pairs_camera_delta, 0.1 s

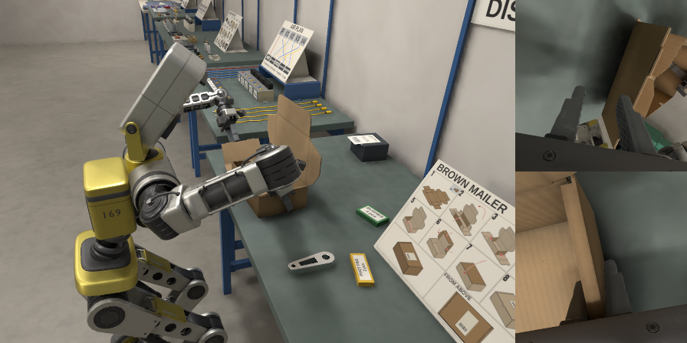R 98 110 1250, 32 75 58, 39 45 -80, 9. L -92 -124 1562, 31 91 -29, 33 -39 -86, 34. Base. Camera 724, 1 -87 -48

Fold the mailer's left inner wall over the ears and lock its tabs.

R: position x=+2 y=+6 z=+1 rotation rx=+0.1 ry=+0.2 rz=-0.5 grip=-1 | L: position x=+2 y=+10 z=+3 rotation rx=-0.9 ry=+2.9 rz=-1.1 | base forward=+0 left=+0 turn_left=+0.0
